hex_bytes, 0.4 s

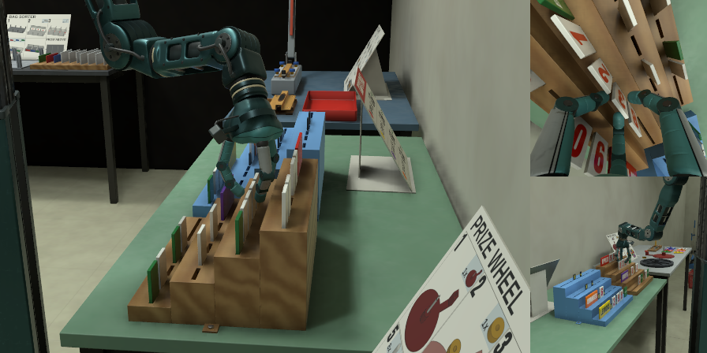R -22 363 1086, 0 100 4, -40 -4 92, 33, tips 0 -25 153, 21 12 152, -21 12 153. Base. Camera 519, 0 30 95, 100 1 0

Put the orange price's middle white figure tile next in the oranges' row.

800800800800800800DB780086780D7B17D48018427DB80D800800800
